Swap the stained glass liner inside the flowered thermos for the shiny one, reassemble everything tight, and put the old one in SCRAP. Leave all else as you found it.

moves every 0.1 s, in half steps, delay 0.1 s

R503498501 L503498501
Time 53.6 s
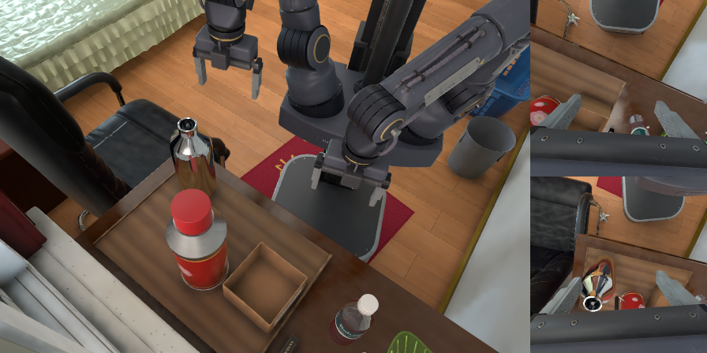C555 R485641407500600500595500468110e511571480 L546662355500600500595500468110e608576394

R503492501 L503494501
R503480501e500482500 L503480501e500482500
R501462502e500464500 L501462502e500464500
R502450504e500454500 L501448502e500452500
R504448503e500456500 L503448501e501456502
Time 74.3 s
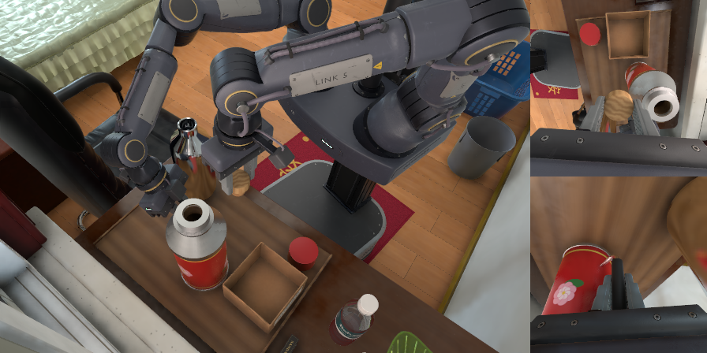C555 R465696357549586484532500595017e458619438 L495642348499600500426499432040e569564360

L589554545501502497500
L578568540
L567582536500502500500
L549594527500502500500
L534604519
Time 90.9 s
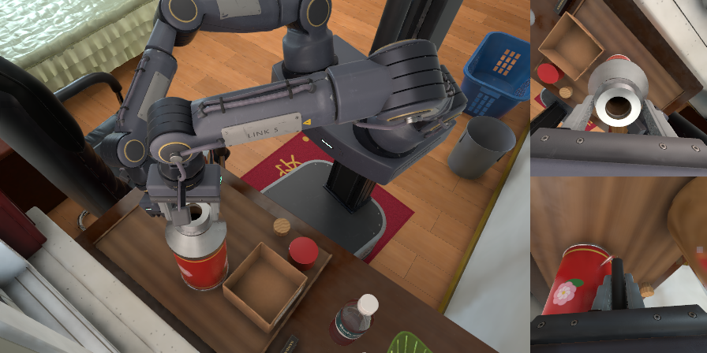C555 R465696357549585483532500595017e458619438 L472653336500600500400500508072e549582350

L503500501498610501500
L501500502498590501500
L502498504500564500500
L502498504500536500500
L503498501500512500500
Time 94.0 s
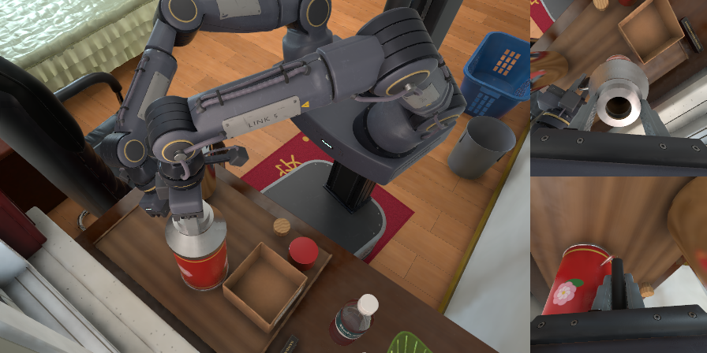C555 R465696357549585484532500595017e458619438 L472653336500600500526500403060e546577359

L501494502500390500500
L501494502500390500500
L503494501500390500500
L504494503500390500500
L503494501500392500500
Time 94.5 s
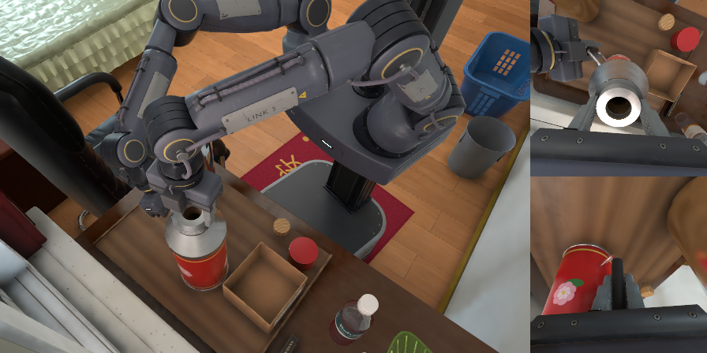C555 R465696357549585484532500595017e458619438 L472652336500600500595500469060e543576365

L501496502500390500500
L501498502500390500500e489502514
L503498501500390500500
L503498501500390500500
L501498502500390500500
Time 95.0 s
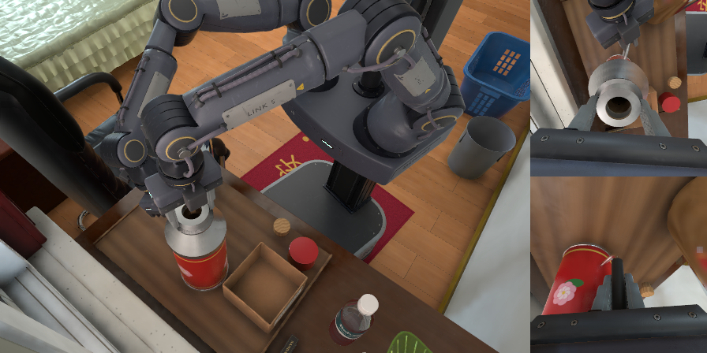C555 R465696357549585483532500595017e458619438 L472652336500600500577500564060e541575370

L501498502498394501500
L503498501498412501500
L503496501500436500500
L503498501500464500500
hold
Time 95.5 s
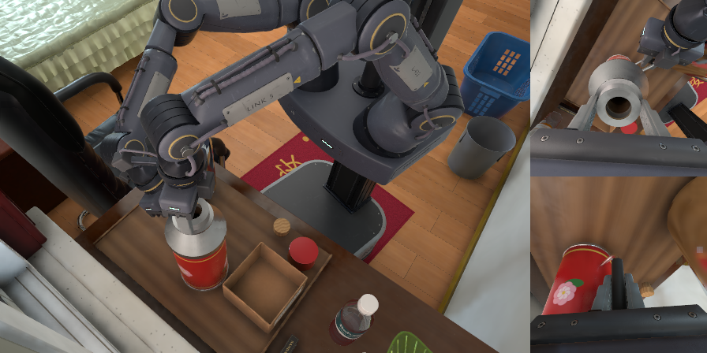C555 R465696357549585483532500595017e458619438 L472651336500600500510500599060e539575375

L502498504500498500500
hold
L503498501
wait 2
L503496501
L504492503
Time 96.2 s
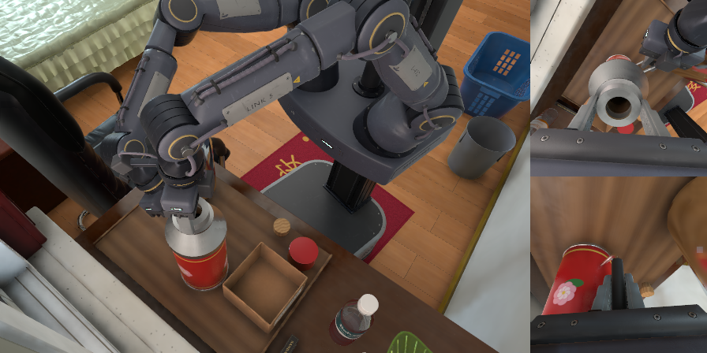C555 R465696357549585483532500595017e458619438 L472652336500600500508500600060e538575375

L504488503
L503486501
L503486501
L501486502
L501488502
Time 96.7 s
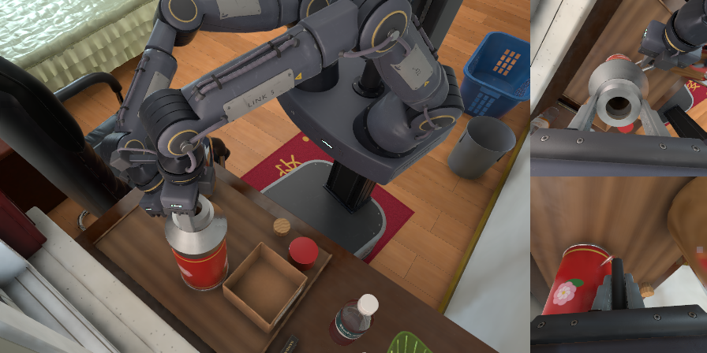C555 R465696357549585483532500595017e458619438 L472649336500600500508500600060e539574375

hold
hold
hold
L503480501
L503458501
L503428501
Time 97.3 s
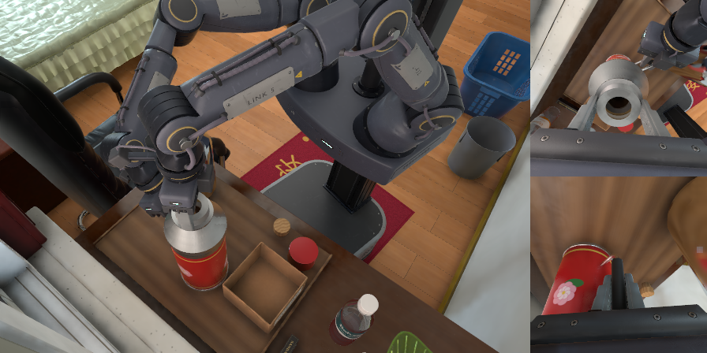C555 R465696357549585483532500595017e458619438 L472647336500600500508500600060e539574375

L502410504500502500500
L503416510500506500500
L503436519500510500500
L503464532500522500500
L502486544500534500500
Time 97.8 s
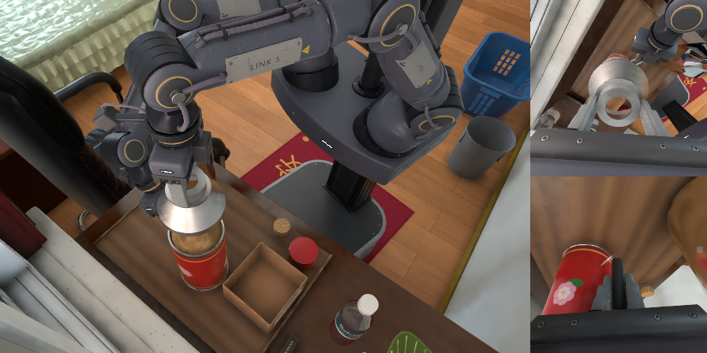C555 R465696357549585483532500595017e458619438 L472628338500600500512500599060e541572376

L502500550500540500500
L506502548500538500500
L510504548500540500500
L515504548500540500500
L521504543500538500500
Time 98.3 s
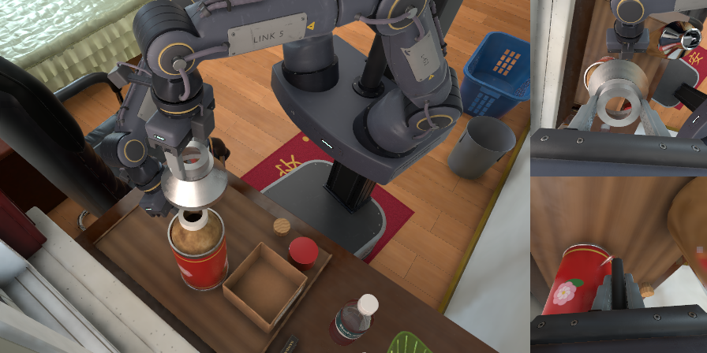C555 R465696357549585483532500595017e458619438 L473627349500600500544500590060e545567381

L525504541501538502500
L533504535500538500500
L538504532500540500500
L543506523500540500500
L542510517500540500500
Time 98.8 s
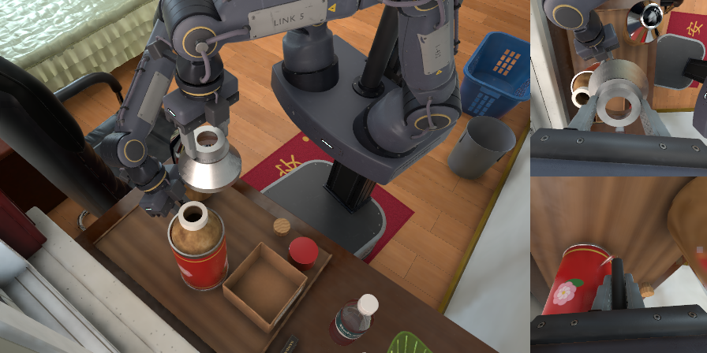C555 R465696357549585483532500595017e458620438 L480629359500600500573500569060e555561383

L540520514500538500500
L535528512500538500500
L527536509500538500500
L521540507500540500500
L516542505500538500500
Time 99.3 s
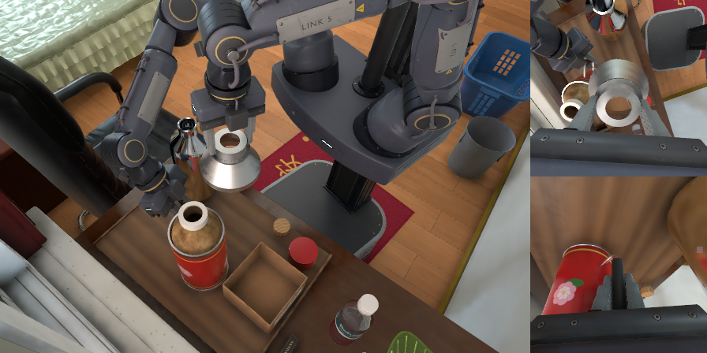C555 R465696357549585483532500595017e458620438 L489635363499600500592501538060e563558381

L513544505500538500500
L511546504500534500500
L507550505500530500500
L505566502500518500500
L504586500
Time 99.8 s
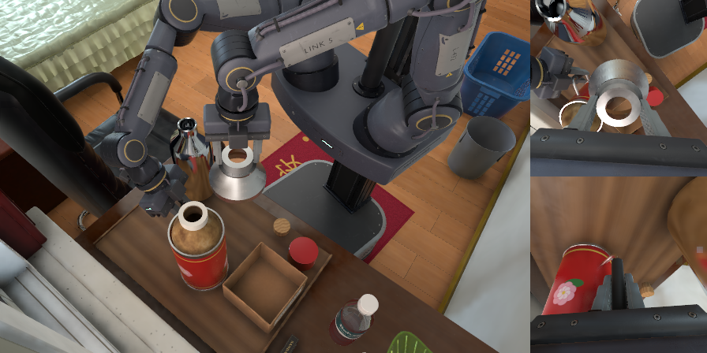C555 R465696357549585483532500595017e458620438 L492648364500600500600500507060e563558379

L503602501
L501608502
L501610502
L503612501
L503610501
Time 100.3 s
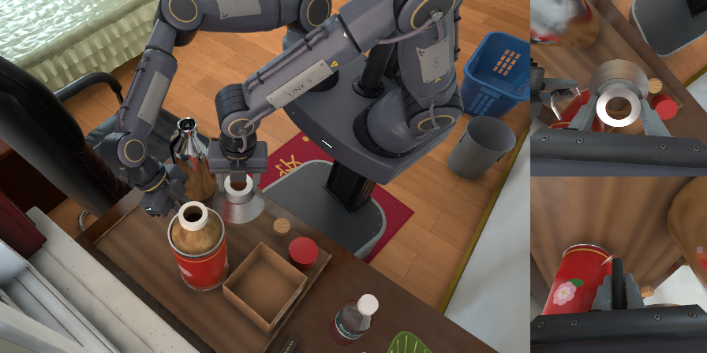C555 R465696357549585483532500595017e458620438 L492674364500600500600500504060e551565376

L503606501
L501584502
L501564502
L501540502
L503524501
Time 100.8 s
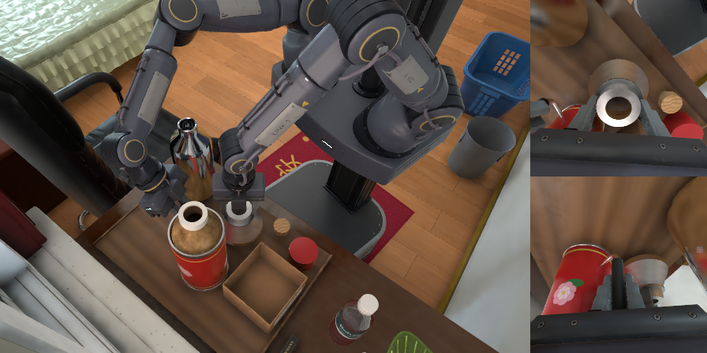C555 R465696357549585483532500595017e458619438 L492699364500600500600500504060e537577374

L503510501
hold
hold
R501498502500500500517
hold
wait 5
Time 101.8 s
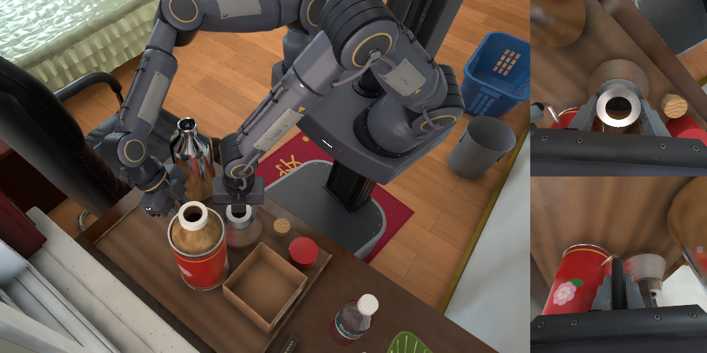C555 R465696357549585483532500595017e458620438 L492702364500600500600500504060e536578373

hold
hold
hold
R501490502
R495472503
R485446505
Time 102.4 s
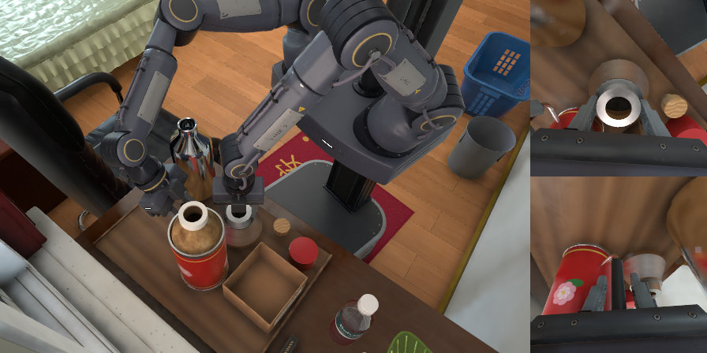C555 R465695358549585483532500595034e458619438 L492702364500600500600500504060e536578373

R475420508
R473404509 L503506501
R478400509 L503502501
R487402504496504496500 L503500501500500500513
R497416499491512487500
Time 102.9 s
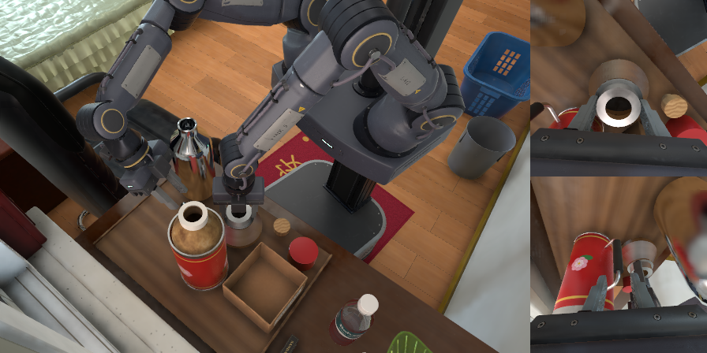C555 R459675359549585483532500595034e459610441 L492702364500600500600500504060e536578373

R503422496485518478500 L503490501
R504428496483522475500 L503472501
R506426495480524474500 L503446501500504500496
R507426492480522474500 L503420501500510500500
R512434483480522474500 L503402501500514500500
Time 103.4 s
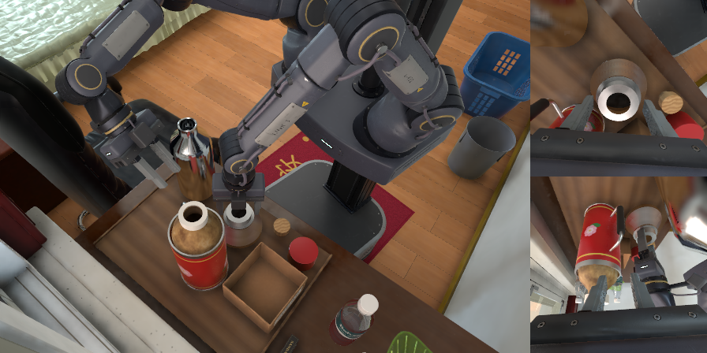C555 R459654358559572464547505588034e456605450 L492696364500600500600500503073e539575374

R523452466482522473500 L503394501500516500500e560458499
R532472451481524471540 L502388499500518500500e562460499
R535496445480524474540 L502388499500518500500e556466501
R531520449480524474540 L499390498499518498500e548472503
R523538460480524474540 L496392493499518498500
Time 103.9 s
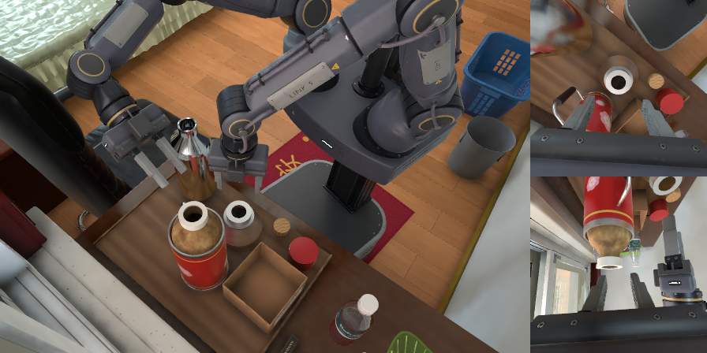C555 R464644348564549441566505575034e453607457 L492669364499600500599501488069e555563375

R514546473481522476540 L484400477500516500500
R507544488486518480533 L470410457500516500500
R503528496491512487500 L458434438500518500500
R500514500 L447460424500518500500
L441484417500516500500
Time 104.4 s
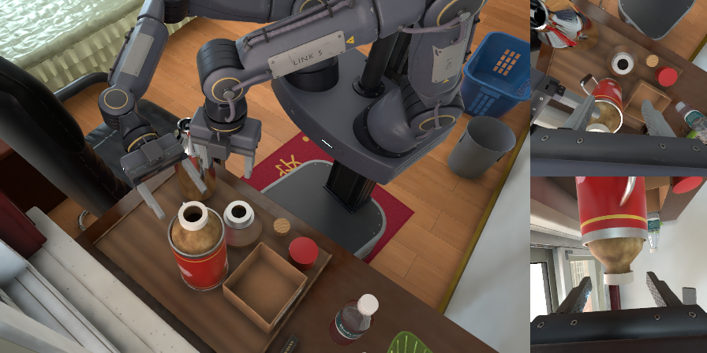C555 R467654342560528425578500562088e449621461 L486644355500600500596500473069e559562373

L445502420500516500500
L457508434500512500500
L471508454498508501500
L484504477498506501500
hold
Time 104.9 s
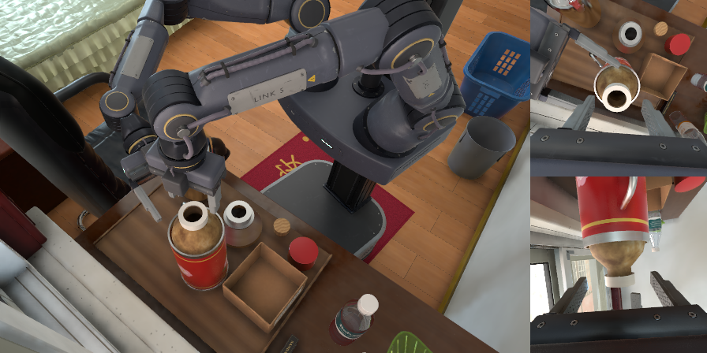C555 R467655342560527424579500562093e448622462 L473643337500600500592500461069e546573366

hold
R503498501
hold
R505502497 L502506499
R513508489 L503516501
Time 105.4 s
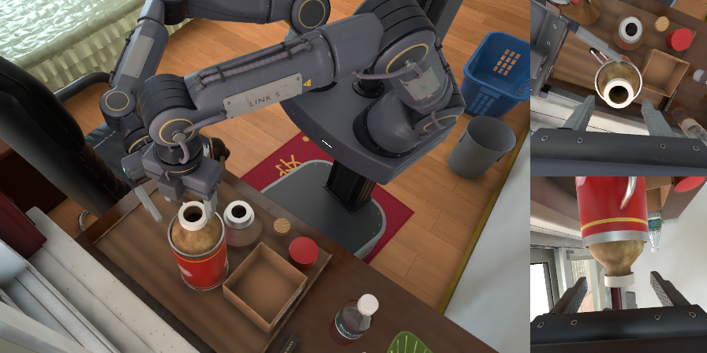C555 R467654342560527424579500562093e448622462 L472644336500600500591500460069e545574365

R521516479 L503530501
R526520472 L503540501
R526520472 L503542501
R522518478 L503534501
R515510486 L504520503
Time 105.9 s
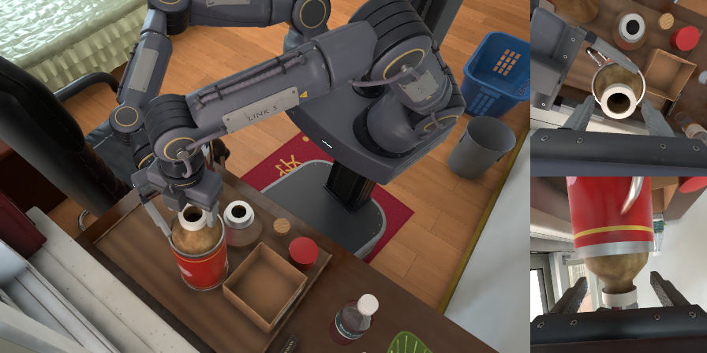C555 R473659336560527425578500562093e449625456 L472653336500600500591500460069e544576364

L503508501
hold
hold
R501498502498500501477 L501498502500500500475
hold
hold
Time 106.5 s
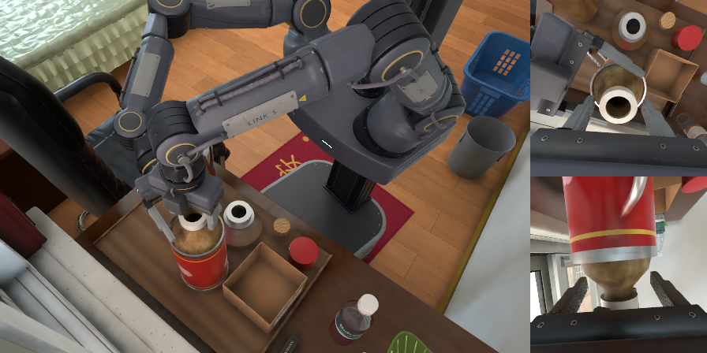C555 R474660335560527424579500562093e450626455 L472655336500600500592500460069e543576364

hold
hold
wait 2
L504498503500500500492
hold
hold
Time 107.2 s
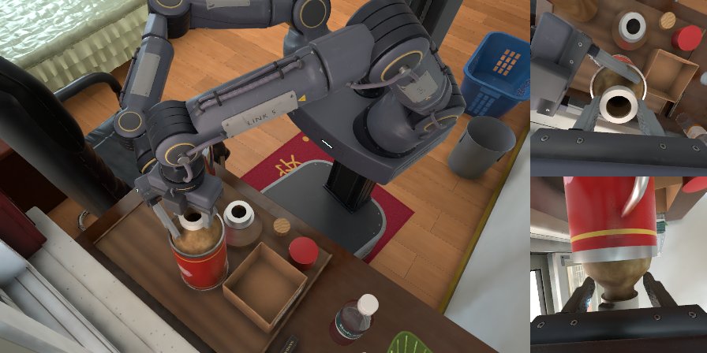C555 R474660335560527424579501562072e450626455 L472655336500600500592500460052e543576364

hold
R503504501 L503492501
R503506501 L503488501
L501482502
R501508502 L501478502
L501474502
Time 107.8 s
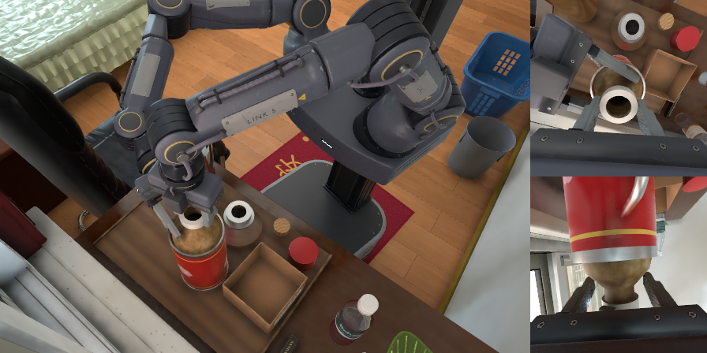C555 R474660335560526424579501562071e449627455 L472653336501600500592499460052e543576364

L501468502
L501470502
L503480501
hold
hold
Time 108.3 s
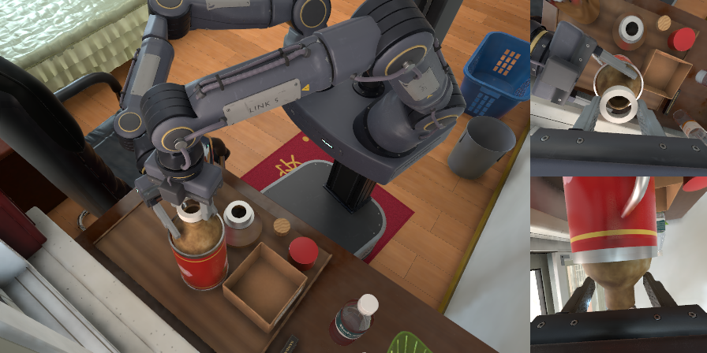C555 R474660335560526424579501562071e449627455 L472647336500600500592500460052e544575365

L503504501
hold
hold
R503498501500500500500 L502498499
hold
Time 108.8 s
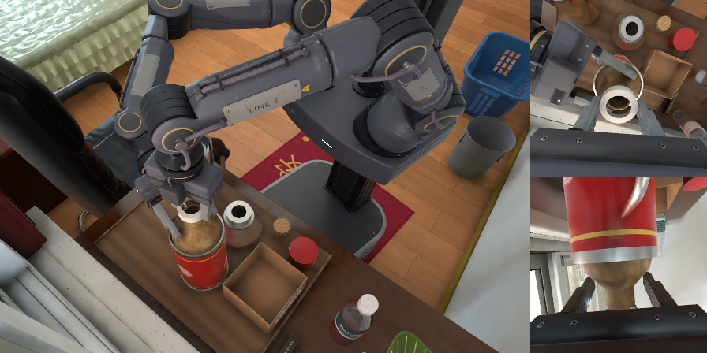C555 R474660335560526424579500562071e449627455 L472648336500600500592500460052e544575365

hold
hold
R503500501501500502507 L504482503
L512470505
R503500501500500500500 L533468513
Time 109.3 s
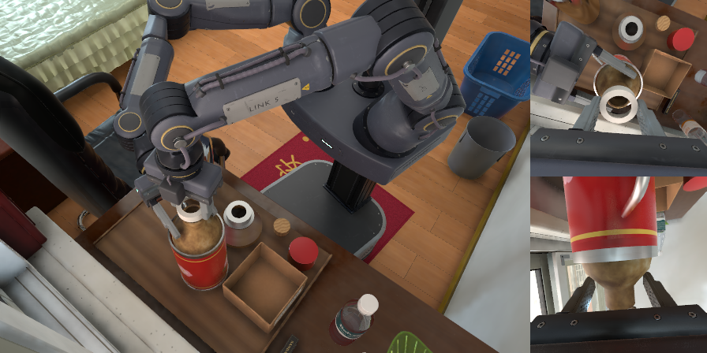C555 R473660334560526424579501562071e449627455 L472646336500600500592500460052e545575365

R503498501 L557480521
R504490500503500501500 L579488528
R506482499503500501490 L592496533
R506474499501500502481 L597500535
R505472497 L598500536
